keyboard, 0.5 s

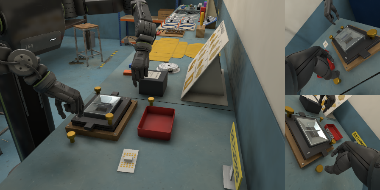R -216 374 572, -1 100 -1, 99 1 15, 21, tips 13 16 105, 13 62 106, 5 36 62, -9 35 53, -19 34 48. L -22 367 793, 1 100 0, 22 0 97, 21, tips 12 -17 104, 12 -63 105, 5 -37 61, -8 -34 52, -18 -34 48. Base. Camera 473, 0 47 88, 100 1 0

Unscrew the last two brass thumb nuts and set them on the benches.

R> d54 r2 w16 e40 ring 0 -1 2 little 0 -1 1 L> a105 f1 w5 e35 middle 0 0 1 ring 0 0 2 little 0 1 1
